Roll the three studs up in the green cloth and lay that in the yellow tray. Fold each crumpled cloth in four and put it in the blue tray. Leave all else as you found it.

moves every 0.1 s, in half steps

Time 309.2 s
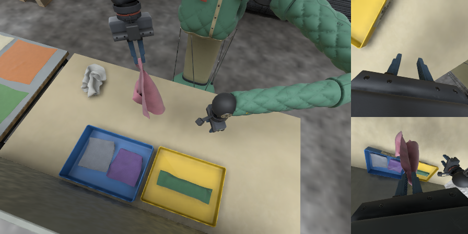C567 R477602342507595471596501527013e377574435 L550677313500600500481500598042e673597332

hold
hold
hold
hold
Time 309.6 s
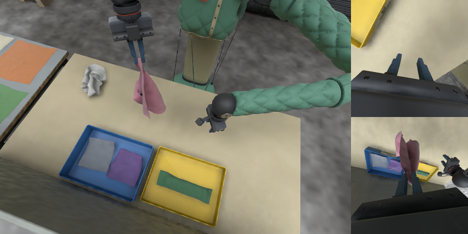C567 R477602342507595471596501527013e377574435 L550677313500600500481500598042e673597332

hold
hold
hold
hold
hold
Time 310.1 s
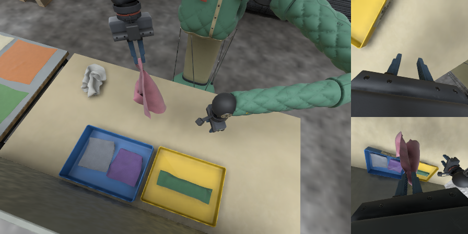C567 R477602342507595471596501527013e377574435 L550677313500600500481500598042e673597332

hold
hold
hold
hold
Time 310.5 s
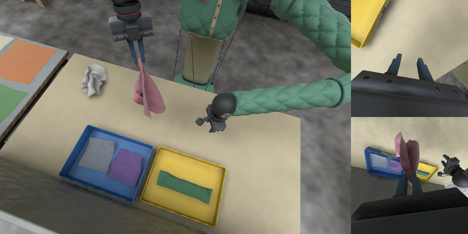C567 R477602342507595471596501527013e377574435 L550677313500600500481500598042e673597332

hold
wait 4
R522498502501506496500
R544498499502512492500
R561498497504516491500e527492451
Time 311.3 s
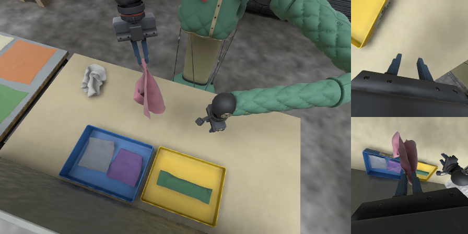C567 R480602342508595471597499524013e378574432 L550677313500600500481500598042e673597332

R571498497504518491500e533490444
R575498498505520489500e535492443
R574500500505522489500
R569504503507522489500
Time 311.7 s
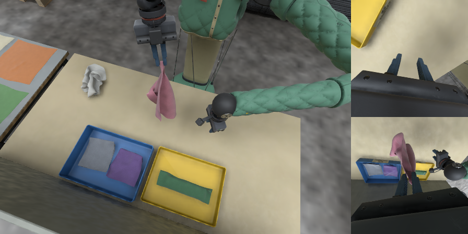C567 R497603340512596473599490507013e385570421 L550677313500600500481500598042e673597332

R563510506509522490500
R560524507511522490500
R555536510510520492500
R538544512510514494500
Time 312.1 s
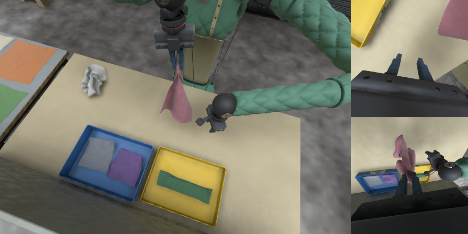C567 R509607341514597478598484492013e392571411 L550677313500600500481500598042e673597332

R519546513507508496500e506528483
R502554515505504495500e497530497
R490556516505500497500e491540502
R484558515504498499500e486546505
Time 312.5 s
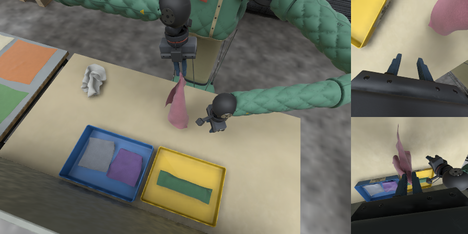C567 R512620343516597483597482485013e392577410 L550677313500600500481500598042e673597332

R480562514504498499500e485544509
R480558514504500499500
R478554515504500499500
R473550516505500497500
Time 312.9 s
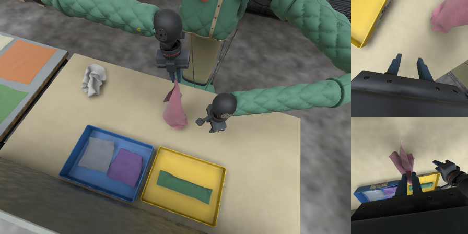C567 R508632345516598486597481485013e388585413 L550677313500600500481500598042e673597332

R469548517505500497500
R465548518505500497500
R463546517503498497500
R460546519503498497500e477534535
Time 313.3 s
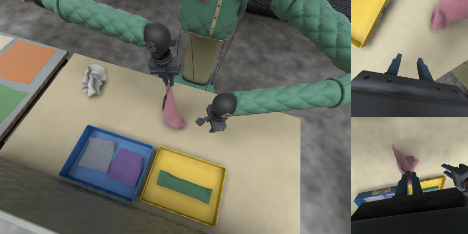C567 R502643348519598489597480485013e382592420 L550677313500600500481500598042e673597332

R458544518503500497500e476526539
R458544520503500497500
R456544520503500497500
R457540516
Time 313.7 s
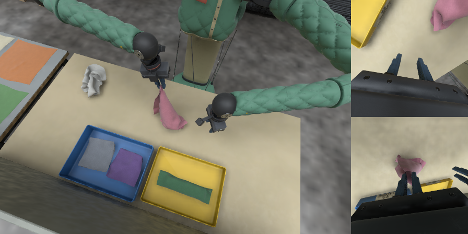C567 R493653352521597492596477485013e377598430 L550677313500600500481500598042e673598332

R457542516500500498500
R458542518
R459540516
R457542516500500498500
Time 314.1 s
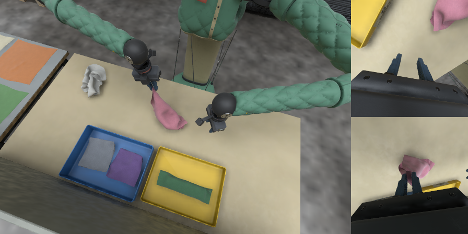C567 R482664356523597492596476485013e372603440 L550677313500600500481500598042e673598332

R457540516e486514538
R456540518
R456538518498500500500
R456540518
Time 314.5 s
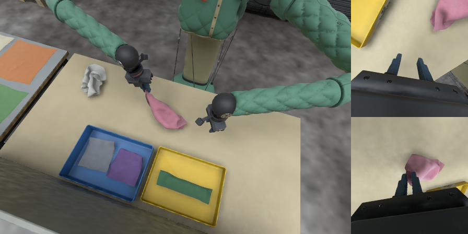C567 R472674359524597492596475485013e369606451 L550677313500600500481500598042e673597332

R454536517499500498500
R452534517
R452534519
R454530517
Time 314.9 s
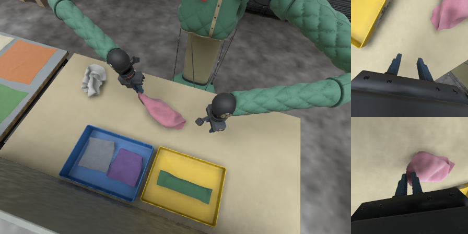C567 R462682363525596492595474485013e366609462 L550677313500600500481500598042e673597332

R452530519499500498500
R446530519e491502543
R441530522
R438530524500500500500
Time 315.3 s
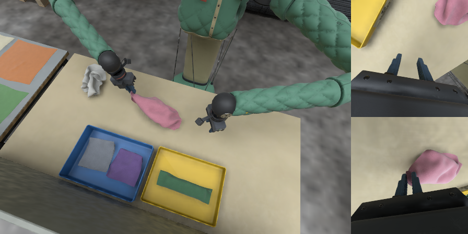C567 R450689367527596491595472485013e364610473 L550677313500600500481500598042e673597332

R438530524499500498500
R443526523
R448522520
R459516514500500500500
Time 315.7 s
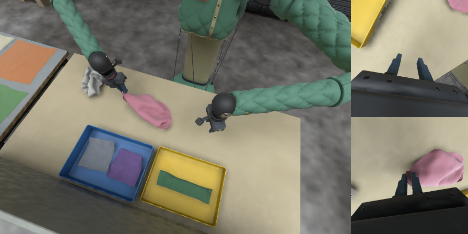C567 R437696372528595490595471486013e363610484 L549677313500600500481500598042e673597332

R468512511500500498500
R484506506
hold
R501496502
hold
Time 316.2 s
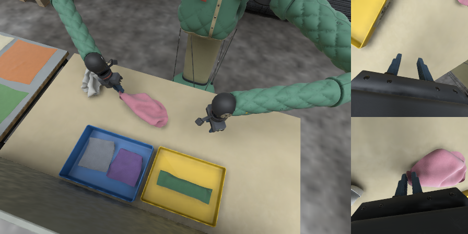C567 R432698373529595491594470486013e363610488 L550677313500600500481500598042e673597332

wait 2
R504496501
hold
R504496501
hold
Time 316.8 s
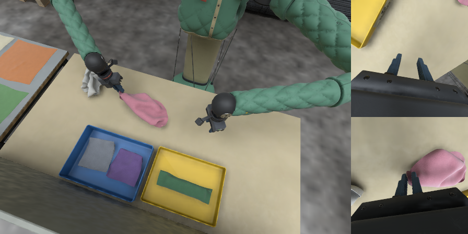C567 R432698373529595491594470485013e363610488 L549677313500600500481500598042e673597332

hold
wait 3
R511480499498496501500 L501492502500504502500
R518460494495490503500e502492478 L501486504501506504503
R523444491495484503500e501486473 L500482506502508509500
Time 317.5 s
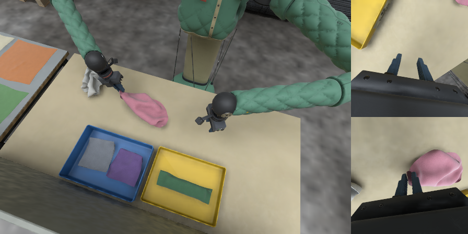C567 R434694372529595490595470489013e363609487 L549676314499600500483499599042e673597332

R526436488497482503500e499486471 L500482508503510511505
R530432489497480505500e500486467 L502482509503510511500
R532428487495480505500 L500478508503510511507
R530426487495478505500 L498478510501512511500
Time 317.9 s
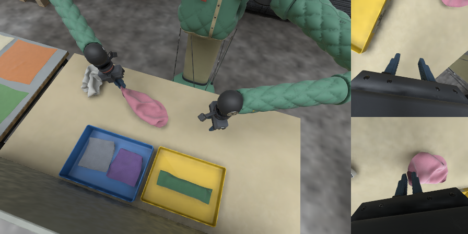C567 R439680370527596491596473504013e362605483 L549672315491600503491496600049e677597334

R530428487495476503500 L498478510501512511500
R530428487495476503500 L498478510503512511500
R530432487493478504500 L498478508503510511503
R530434487493476504500 L498476508501508513500
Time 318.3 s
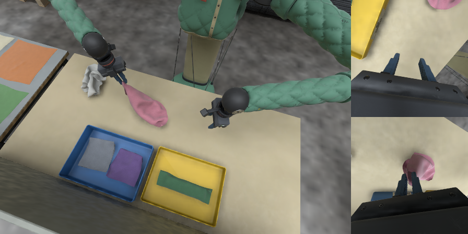C567 R445667367526596491595476520013e363602477 L548668316484599506499494600052e681598336

R530436487495476503500e505480456 L498478510501508513500
R531434483495474503500 L497478512501510511500
R531436483493472504500 L496478509501510511503
R531436483493472504500 L496476509501508513500
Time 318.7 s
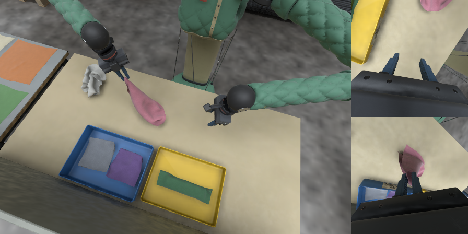C567 R451652363525597492589481541013e364598470 L547663318476597508507494600055e684598338

R531436485493472504500 L495476511501508513500
R531438485493472504500 L495476511501508511500
R529438485493470502500 L493476511501508513500e502498500
R526438486493470502500e514476452 L493476511501508513500
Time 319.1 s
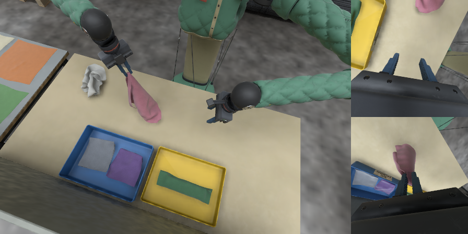C567 R458639359524597492578486560013e365594462 L545658320467594511514494599055e687598340

R526438486493472504500 L493476511501508513504
R524436487493470504500 L493476513501510513500
R523440489495470505500 L493478511501508513500
R521436489495468505500 L491476510500508515500
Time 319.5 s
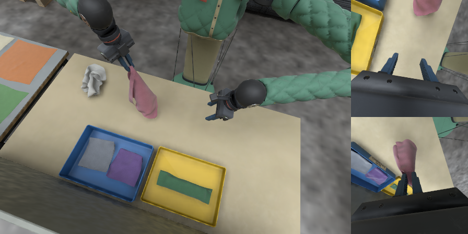C567 R462627356523597492566491575013e368589454 L544654322461591513520494598059e689598341

R522432487493466504500e515472458 L489476512500510516500
R521432489493466504500 L488474514501510519500
R521430489493464504500 L488472514501508519503
R517436490493466504500 L488478514500506516500
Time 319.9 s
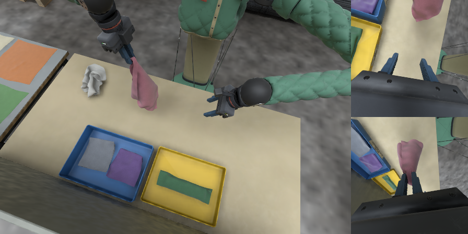C567 R467612353521598493542498591013e371582447 L541649324450585517528497596062e692600343

R517440492493468504500 L487476511500506516500
R512452495495476503500 L491480510501506513500
R509462496497482503500 L494486509499504510500
R504478499498490501500
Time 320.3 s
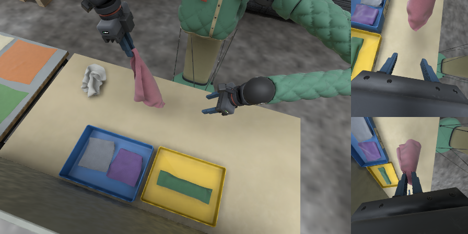C567 R470601351519598493523502597013e373579441 L539645326442579520532500595062e693602345

R501492502 L497496503500502502500
hold
hold
hold
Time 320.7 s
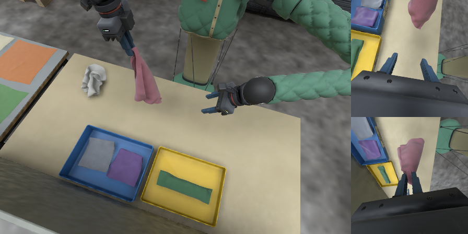C567 R470601351519598493522503598013e373579441 L538645326442579520533500594062e693602345

L501496502
hold
R499498504 L499498504
hold
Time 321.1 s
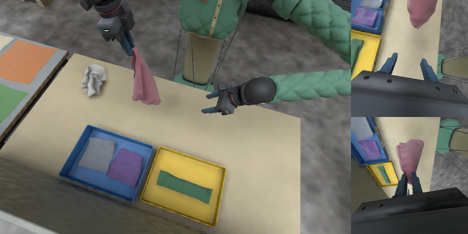C567 R470601351519598493522503598013e373579441 L538645326442579520533500595062e693602345

hold
hold
hold
hold
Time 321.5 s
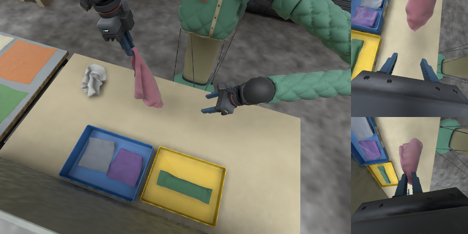C567 R470601351519598493522503598013e373579441 L538645326442579520533500594062e693602345

hold
hold
hold
hold
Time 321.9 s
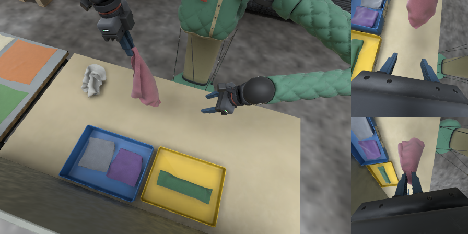C567 R470601351519598493522503597013e373579441 L538645326442579520533500594062e693602345

hold
hold
hold
hold
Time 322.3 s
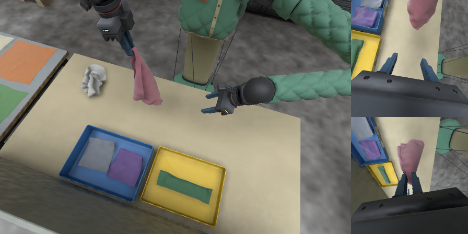C567 R470601351519598493522503597013e373579441 L538645326442579520533500594062e693602345

hold
hold
hold
hold
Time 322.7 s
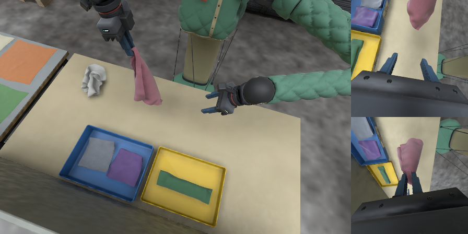C567 R470601351519598493522503597013e373579441 L538645326442579520533500594062e693602345

hold
hold
hold
hold
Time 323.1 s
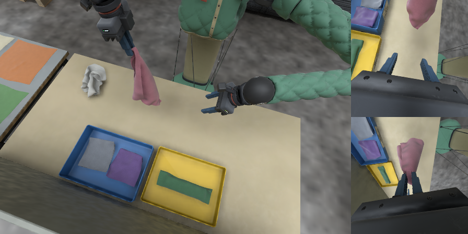C567 R470601351519598493522503598013e373579441 L538645326442579520533500594062e693602345

hold
hold
hold
hold
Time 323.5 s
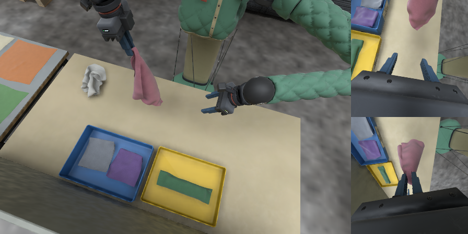C567 R470601351519598493522503597013e373579441 L538645326442579520533500594062e693602345

hold
hold
hold
hold
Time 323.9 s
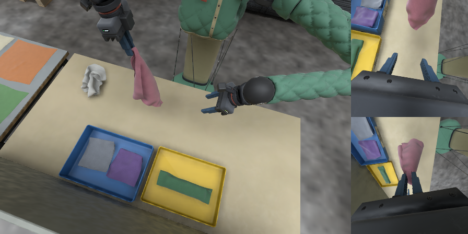C567 R470601351519598493522503597013e373579441 L538645326442579520533500594062e693602345

hold
hold
hold
hold
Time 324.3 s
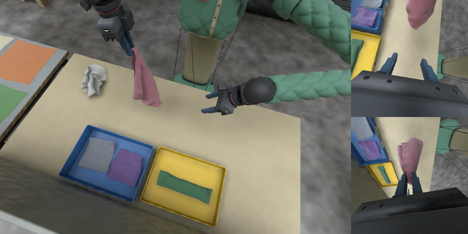C567 R470601351519598493522503597013e373579441 L538645326442579520533500594062e693602345

hold
hold
hold
hold
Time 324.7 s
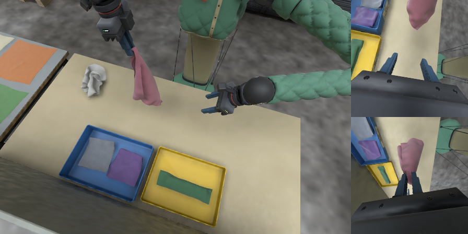C567 R470601351519598493522503597013e373579441 L538645326442579520533500594062e693602345

hold
hold
hold
hold
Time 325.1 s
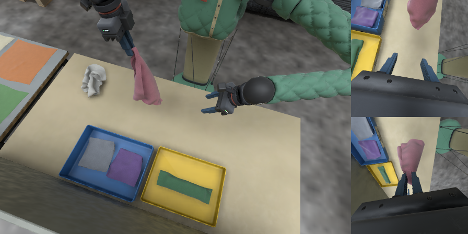C567 R470601351519598493522503597013e373579441 L538645326442579520533500594062e693602345

R506498501498490501500
R512498501496482501500e509500482 L500498500500498498500
R518498501496476501500 L500498498501498496500
R520496501495474503500 L502498499499498496500
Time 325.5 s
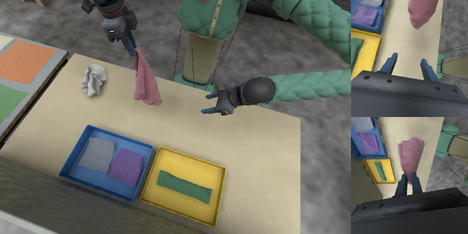C567 R472601350519598493508505600013e374578440 L538645326443580520532499595062e693602344

R523498500493472502500 L502500499
R523498500493468502500 L502500499499498496497
R525500500493466502500 L500500498
R525500500493466502500 L500500498501498496500
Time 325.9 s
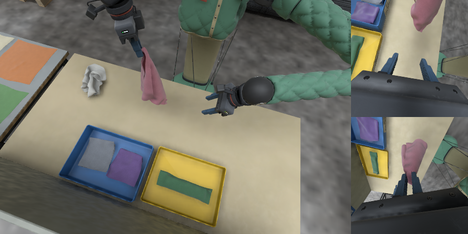C567 R478601350519598493484510598013e376579435 L539646325445581519531499595059e692601344

R527500501493466502500e513502472 L500502498500498494500
R527498501494466500500 L499500496500498494500
R527498501494466500500 L499500498500498494500
R527502501491468502500 L499502498500496494497
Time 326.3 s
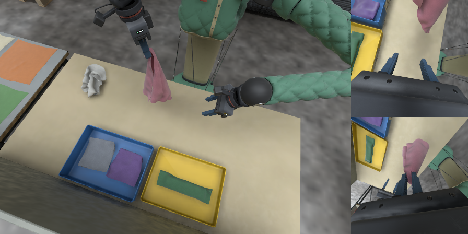C567 R484602349520598493459514590013e378580430 L539647324448584518529497596059e691601343

R529508501491468502500 L497502497500496494497
R534514503493464502500 L497504495500496492500
R536520503493462502500 L497506495500496492500
R534524503493466502500e516518469 L498508493500494492500
